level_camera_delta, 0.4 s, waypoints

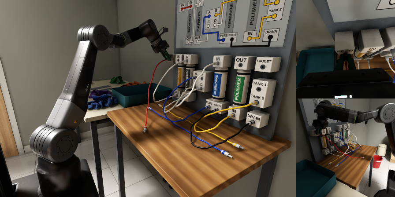R 124 60 1090, 55 77 32, 50 0 -87, 12. Base. Camera 1171, 0 29 96, 100 1 0

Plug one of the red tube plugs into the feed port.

R500500500500500500514 B500500500
